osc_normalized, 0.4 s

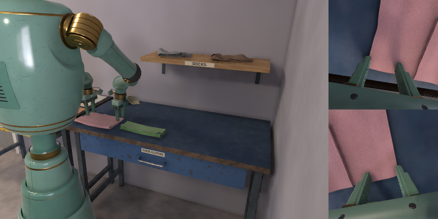R 480 -89 802, 0 7 -100, 100 -3 0, 47. L 486 128 798, 0 -7 -100, -100 3 0, 47. Base. Camera -701 -826 1390, 87 34 -36, 37 -93 2

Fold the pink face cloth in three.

[-0.003, 0.001, -0.029, 0.000, 0.000, 0.000, 0.15, -0.006, -0.002, -0.026, 0.000, 0.000, 0.000, 0.14, 0.000, 0.000, 0.000]
